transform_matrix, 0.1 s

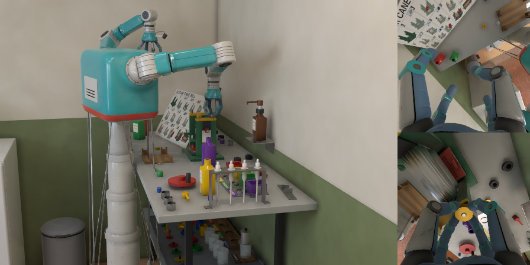R 439 -113 220, 0 0 -100, -7 -100 0, 23, tips 0 -17 123, 17 0 122, 0 19 123, -20 0 122. L 310 348 479, -1 0 -100, -1 -100 0, 38, tips 0 25 123, 63 0 123, 0 -27 123, -63 0 123. Base. Camera -792 -2230 646, 47 86 -21, 88 -48 0
right matrix: 0.998 -0.068 -0.002 0.439 -0.068 -0.998 0.003 -0.113 -0.002 -0.003 -1.000 0.220; gripper: 0.023; thumb: 0.000 -0.017 0.123; index: 0.017 0.000 0.122; middle: 0.000 0.019 0.123; ring: -0.020 0.000 0.122
left matrix: 1.000 -0.010 -0.008 0.310 -0.010 -1.000 0.000 0.348 -0.008 0.001 -1.000 0.479; gripper: 0.038; thumb: 0.000 0.025 0.123; index: 0.063 0.000 0.123; middle: 0.000 -0.027 0.123; ring: -0.063 0.000 0.123
base: 0.000 0.000 0.000

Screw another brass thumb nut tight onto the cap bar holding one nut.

right matrix: 0.998 -0.059 -0.003 0.439 -0.059 -0.998 0.003 -0.113 -0.004 -0.003 -1.000 0.221; gripper: 0.011; thumb: 0.000 -0.019 0.123; index: 0.018 0.000 0.122; middle: 0.000 0.020 0.123; ring: -0.021 0.000 0.122
left matrix: 1.000 -0.010 -0.008 0.310 -0.010 -1.000 0.000 0.348 -0.008 0.000 -1.000 0.479
base: 0.000 0.000 0.001
